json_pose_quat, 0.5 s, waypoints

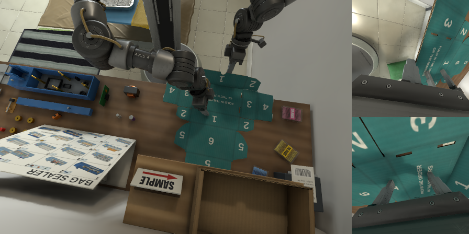R 581 67 798, 17 37 -91, -91 42 0, 83. L 472 192 826, 37 -17 -91, 83 -38 41, 0. Base. Camera 781 -104 1456, -26 3 -97, 23 97 -3
{"right": {"position": [0.581, 0.067, 0.798], "rotation": [0.177, -0.527, 0.824, 0.111], "gripper": 0.083}, "left": {"position": [0.472, 0.192, 0.826], "rotation": [0.174, 0.824, 0.527, 0.113], "gripper": 0.000}, "base": [0.000, 0.000, 0.000]}

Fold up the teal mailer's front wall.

{"right": {"position": [0.580, 0.068, 0.792], "rotation": [0.175, -0.530, 0.822, 0.110], "gripper": 0.084}, "left": {"position": [0.528, 0.165, 0.834], "rotation": [0.138, 0.831, 0.531, 0.087]}}
